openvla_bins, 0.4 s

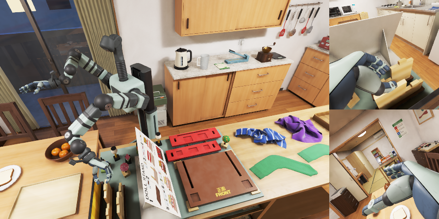R -778 -104 956, -29 66 -69, -96 -22 20, 81, tips 13 -10 103, 18 89 104, 3 90 105, -11 90 102. L -292 340 790, 14 99 -5, -99 13 -10, 27, tips 13 -20 104, 18 -59 106, 3 -60 105, -10 -60 102. Base. Camera 942, -3 -79 -62

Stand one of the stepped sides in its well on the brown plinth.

128 128 128 128 128 128 255 128 128 128 128 128 128 128 128 128 128 128 128 131 139 133 128 119 121 88 128 128 128 128 128 128 128 128 128 128 128 128 128 128 128
